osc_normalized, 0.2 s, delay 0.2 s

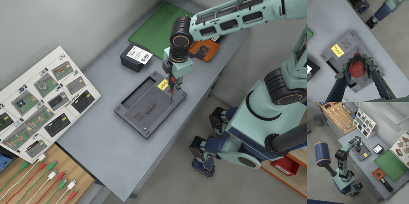R 371 185 190, 0 -1 -100, -91 42 0, 31. Base. Camera 177 574 884, 27 -36 -89, -79 -61 0

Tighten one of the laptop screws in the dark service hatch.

[-0.004, -0.002, 0.006, 0.000, 0.001, 0.647, 0.68, 0.000, 0.000, 0.000]
